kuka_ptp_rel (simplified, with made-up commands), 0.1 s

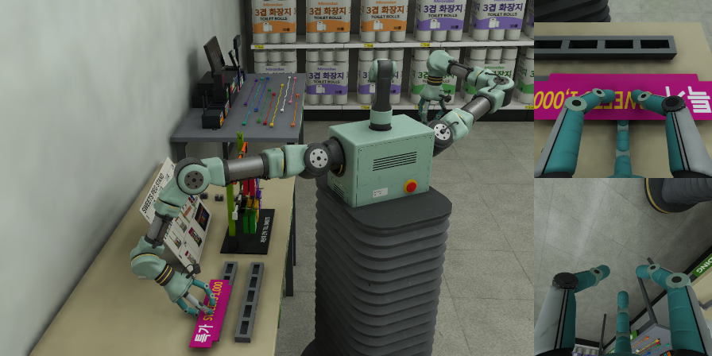R joints 136 72 -122 96 146 -120 -3, 423 -477 315, 4 5 -100, 43 90 6, 44, tips 0 -30 147, 26 15 147, -26 15 146. L joints -31 98 -69 67 -165 -84 -56, -41 597 30, -31 -64 -71, -93 6 35, 27, tips 0 22 146, 19 -11 147, -19 -11 147. Torso joints 344. Base. Camera -1264 816 1052, 85 -29 -44, -34 -94 -3

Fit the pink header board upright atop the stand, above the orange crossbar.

R: GRIP(44.2)
L: GRIP(27.8)
